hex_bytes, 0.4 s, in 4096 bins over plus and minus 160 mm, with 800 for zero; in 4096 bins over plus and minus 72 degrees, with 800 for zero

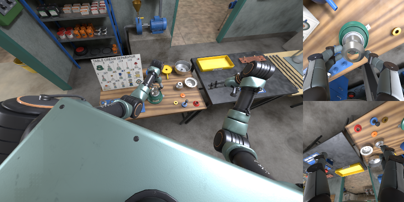R 446 537 354, 7 96 26, -96 0 28, 126, tips 0 -75 146, 12 74 147, -12 74 147. L 32 700 483, -2 100 0, 85 2 -52, 53, tips 0 35 145, 12 -34 146, -12 -35 147. Base. Camera 871, 0 89 45, 100 0 0

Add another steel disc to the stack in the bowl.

8048047FB8008008000008008008008008008008008008007FA7F9840800800800B2D800800800800800800800800800800800800
